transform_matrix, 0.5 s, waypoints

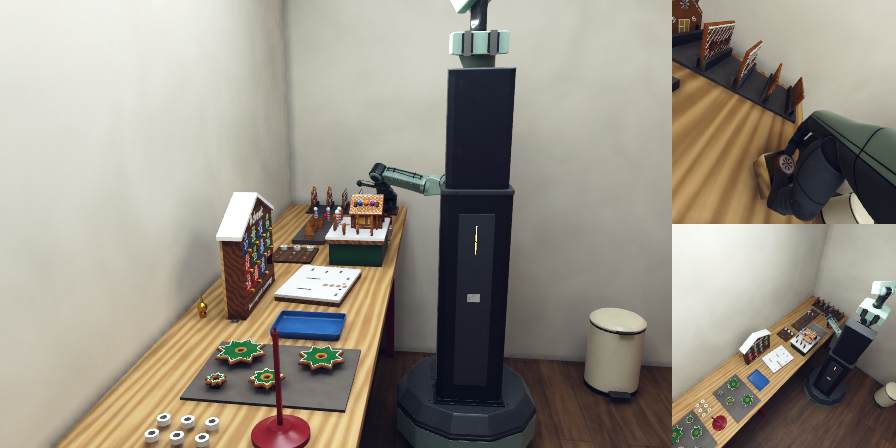R 366 359 888, 0 0 -100, 95 -31 0, 16, tips 23 32 129, 23 81 130, 8 53 82, -14 50 73. Base. Camera -2274 249 1611, 95 12 -28, 12 -99 -2
matrix: 0.307 0.952 -0.001 0.366 0.952 -0.307 0.000 0.359 0.000 -0.001 -1.000 0.888; gripper: 0.016; thumb: 0.023 0.032 0.129; index: 0.023 0.081 0.130; middle: 0.008 0.053 0.082; ring: -0.014 0.050 0.073
base: 0.000 0.000 0.000

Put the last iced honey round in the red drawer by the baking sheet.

matrix: 0.306 0.952 0.000 0.365 0.952 -0.306 0.001 0.359 0.001 0.000 -1.000 0.888; gripper: 0.018; thumb: 0.023 0.031 0.129; index: 0.023 0.082 0.130; middle: 0.008 0.053 0.081
